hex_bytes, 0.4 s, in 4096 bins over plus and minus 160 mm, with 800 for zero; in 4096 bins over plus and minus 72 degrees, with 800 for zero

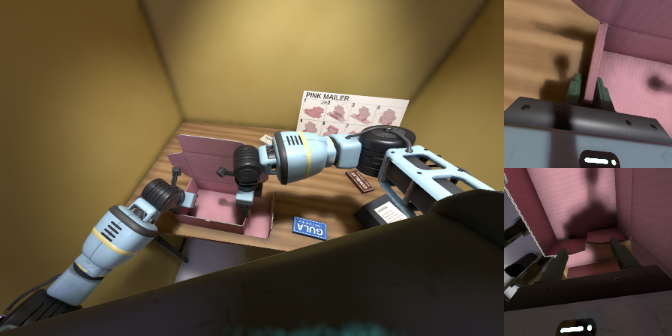R -15 522 283, -1 100 1, 17 -1 99, 77. L -248 584 334, 0 89 45, 98 10 -19, 24. Base. Camera 607, 0 76 65, 100 0 0

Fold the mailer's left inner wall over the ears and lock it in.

8008008008008008004D78497F97827DB8037ECC20800800800
